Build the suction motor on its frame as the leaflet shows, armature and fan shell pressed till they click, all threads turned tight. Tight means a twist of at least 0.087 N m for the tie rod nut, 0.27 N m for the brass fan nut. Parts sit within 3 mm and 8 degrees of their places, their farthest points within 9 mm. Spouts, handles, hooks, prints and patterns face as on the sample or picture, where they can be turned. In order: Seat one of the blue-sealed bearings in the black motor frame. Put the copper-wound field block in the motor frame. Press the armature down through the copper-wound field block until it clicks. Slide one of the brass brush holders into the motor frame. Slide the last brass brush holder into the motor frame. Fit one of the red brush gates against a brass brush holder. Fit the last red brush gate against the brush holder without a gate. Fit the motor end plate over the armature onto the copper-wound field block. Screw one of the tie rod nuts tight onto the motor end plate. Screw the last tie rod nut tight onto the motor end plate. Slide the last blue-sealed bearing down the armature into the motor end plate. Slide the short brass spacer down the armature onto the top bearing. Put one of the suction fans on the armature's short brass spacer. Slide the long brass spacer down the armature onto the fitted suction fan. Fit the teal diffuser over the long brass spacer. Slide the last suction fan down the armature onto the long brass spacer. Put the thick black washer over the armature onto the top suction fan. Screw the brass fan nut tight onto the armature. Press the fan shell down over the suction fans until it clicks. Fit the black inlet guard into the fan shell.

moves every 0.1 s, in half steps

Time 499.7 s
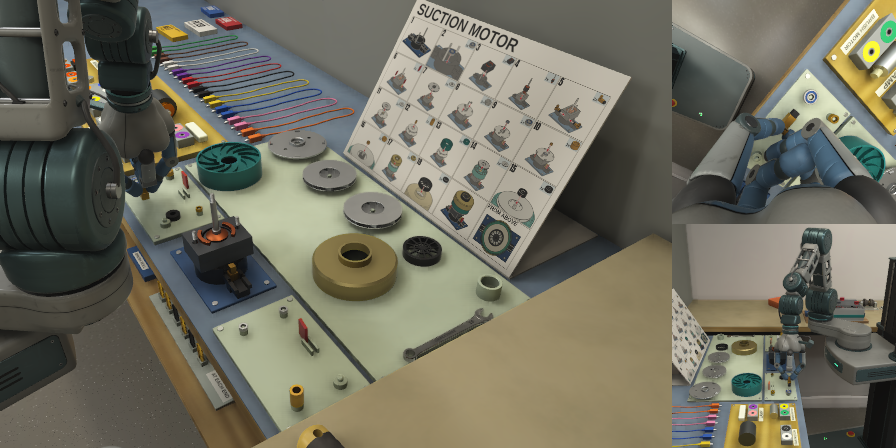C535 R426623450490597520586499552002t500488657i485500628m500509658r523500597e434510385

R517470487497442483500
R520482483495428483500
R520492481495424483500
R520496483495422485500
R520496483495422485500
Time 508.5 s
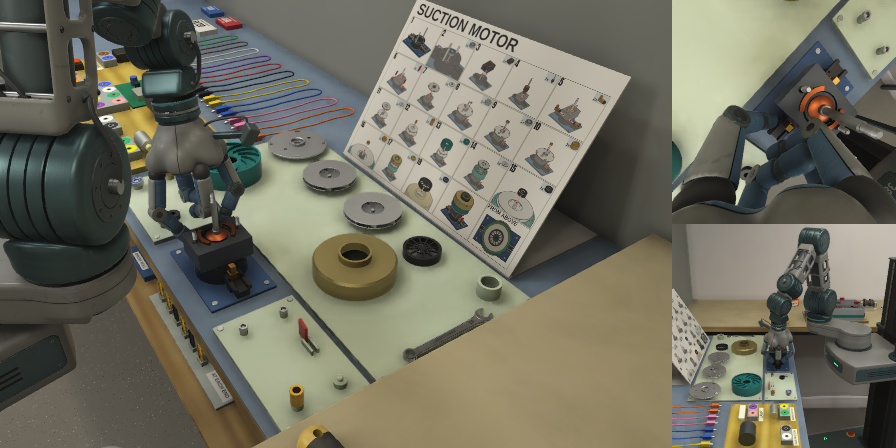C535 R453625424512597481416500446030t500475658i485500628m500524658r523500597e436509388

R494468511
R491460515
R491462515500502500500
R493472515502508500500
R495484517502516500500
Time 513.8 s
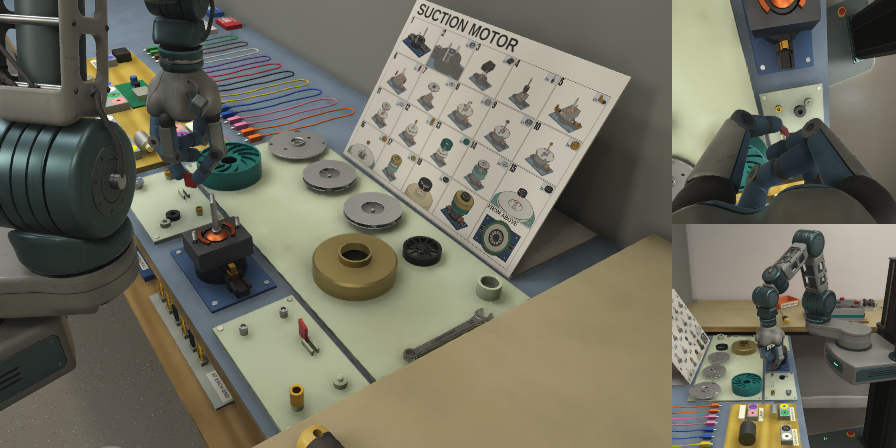C535 R445616448495599489407499536014t500483657i485500628m500517658r523500597e438511396

R520488437498424498500
R521488435496424497500
R523488435496426499500
R522488439494430499500
R519490445494436499500
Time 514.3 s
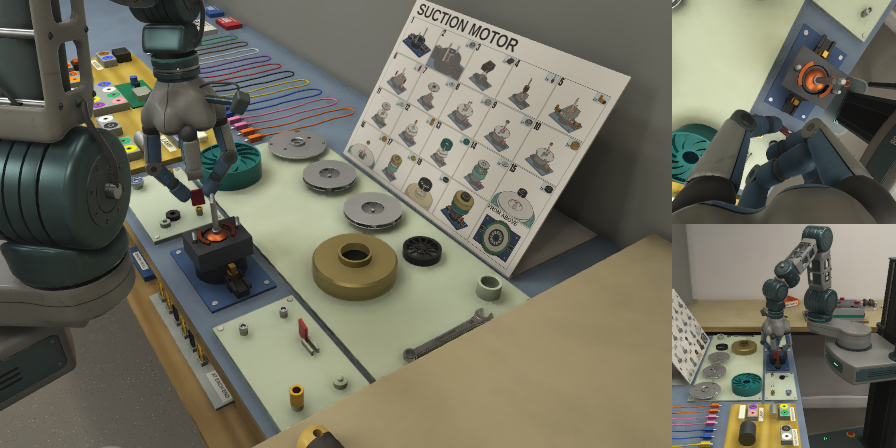C535 R451613431505599487404501470014t500483657i485500628m500517658r523500597e436508381

R512498460494452499500
R507508477496470499500
R504524489496484499500
R503534494498492500500
R502538498
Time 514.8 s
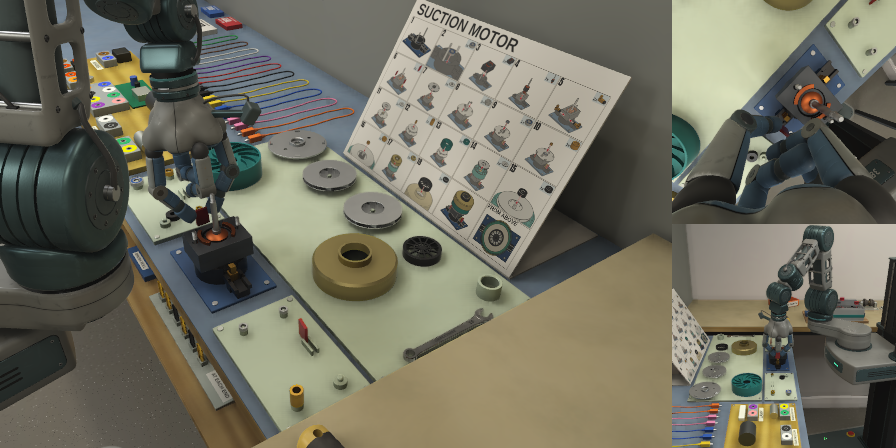C535 R453618424509599485416500446014t500483657i485500628m500517658r523500597e436508379

R500534500
R498520500
hold
R500500500
hold
hold
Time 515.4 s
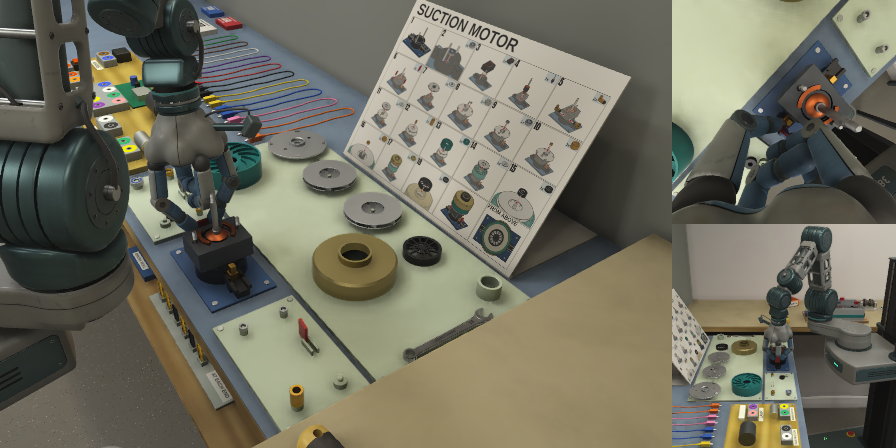C535 R453622424509599486416500446014t500483657i485500628m500517658r523500597e436508382

R502502498494500501500
R503504496489500502500
R502504498491500502500
R500504498
R500506500
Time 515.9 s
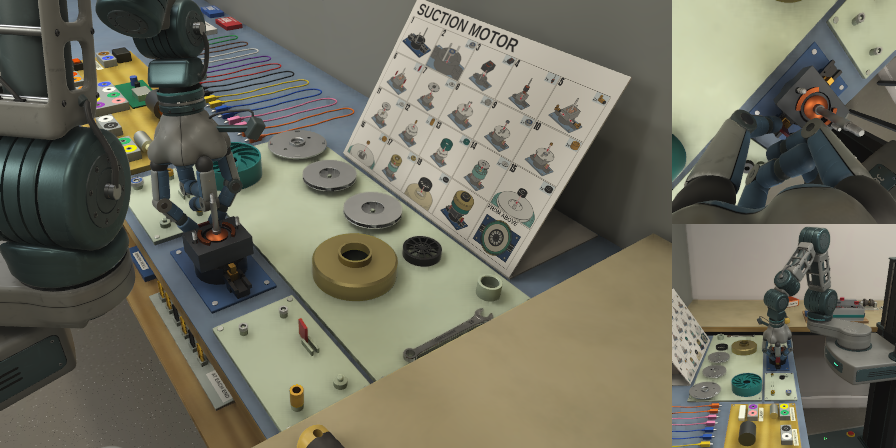C535 R454623423508598480416496446014t500483657i485500628m500517658r523500597e437509385

R500510500502500500500
R502510500504500501500
R500510498504500503500
R500510498
R500510498
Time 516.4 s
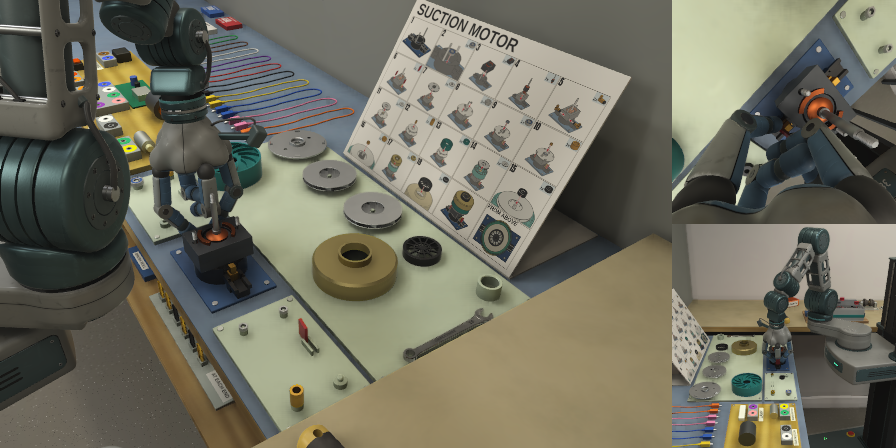C535 R454625424506598482416496446014t500484657i485500628m500517658r523500597e438509386

R500508498
hold
hold
Rt500492500m500508500
Rt500486500
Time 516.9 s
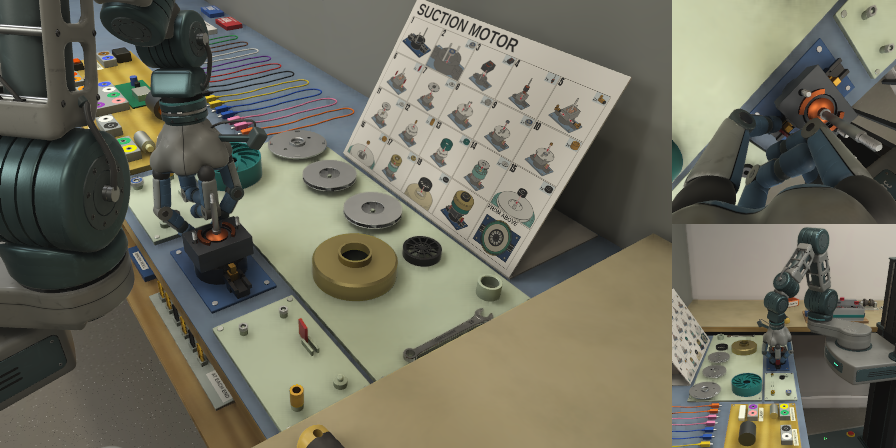C535 R454625424506598482416496446015t500483657i485500628m500517657r523500597e438510386

Rt500485499m500508499
Rt500493500m500506500
R500500500t500502501m500502500
Rt500506502m500500501
Rt500505501
